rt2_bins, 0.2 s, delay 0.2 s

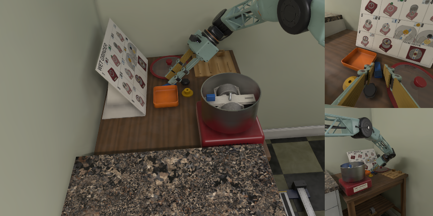R 959 612 43, -22 74 -64, 96 26 -3, 38. Camera -89 592 850, 72 6 -69, -1 -100 -10

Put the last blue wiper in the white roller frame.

0 128 128 124 128 128 128 200
